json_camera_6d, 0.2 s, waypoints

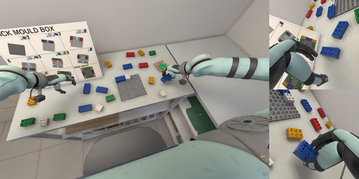R 191 -71 572, -4 49 87, -58 -72 38, 26, tips 12 22 104, 20 60 106, 5 60 105. L -335 -10 497, -4 48 87, -50 75 -44, 46, tips 13 -10 104, 20 -69 105, 6 -69 106. Base. Head -15 53. Camera 529, 4 -49 -87
{"right": {"position": [0.191, -0.071, 0.572], "rotation": [-0.814, 0.490, -0.313, -0.580, -0.723, 0.376], "gripper": 0.026, "thumb": [0.012, 0.022, 0.104], "index": [0.020, 0.060, 0.106], "middle": [0.005, 0.060, 0.105]}, "left": {"position": [-0.335, -0.010, 0.497], "rotation": [0.864, 0.456, -0.211, -0.501, 0.747, -0.437], "gripper": 0.046, "thumb": [0.013, -0.010, 0.104], "index": [0.020, -0.069, 0.105], "middle": [0.006, -0.069, 0.106]}, "base": [0.000, 0.000, 0.000], "head": [-0.270, 0.919]}

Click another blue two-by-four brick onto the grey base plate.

{"right": {"position": [0.141, -0.085, 0.576], "rotation": [-0.857, 0.433, -0.281, -0.514, -0.760, 0.397], "gripper": 0.011, "thumb": [0.016, 0.052, 0.092], "index": [0.018, 0.043, 0.101], "middle": [0.005, 0.046, 0.100]}, "left": {"position": [-0.335, -0.010, 0.497], "rotation": [0.864, 0.456, -0.212, -0.501, 0.747, -0.437], "gripper": 0.047, "thumb": [0.012, -0.009, 0.104], "index": [0.020, -0.069, 0.105], "middle": [0.005, -0.069, 0.105]}, "base": [0.000, 0.000, 0.000], "head": [-0.270, 0.919]}
